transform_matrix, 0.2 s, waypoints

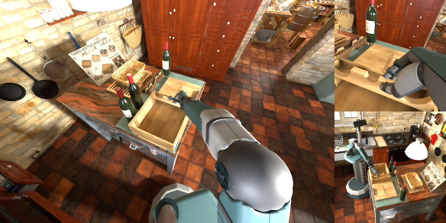R 134 700 1076, -35 40 -85, 66 75 8, 8, tips 16 35 124, 21 58 126, 4 58 125. Base. Head 75 55. Camera -41 243 1642, 15 55 -82, 97 -26 0
matrix: -0.663 0.662 -0.349 0.134 0.531 0.745 0.403 0.700 0.527 0.082 -0.846 1.076; gripper: 0.008; thumb: 0.016 0.035 0.124; index: 0.021 0.058 0.126; middle: 0.004 0.058 0.125
base: 0.000 0.000 0.000
head: 1.307 0.961

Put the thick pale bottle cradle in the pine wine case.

matrix: -0.664 0.662 -0.348 0.134 0.527 0.744 0.410 0.699 0.530 0.089 -0.843 1.064; gripper: 0.000; thumb: 0.017 0.053 0.118; index: 0.020 0.046 0.122; middle: 0.004 0.052 0.122
head: 1.304 0.960
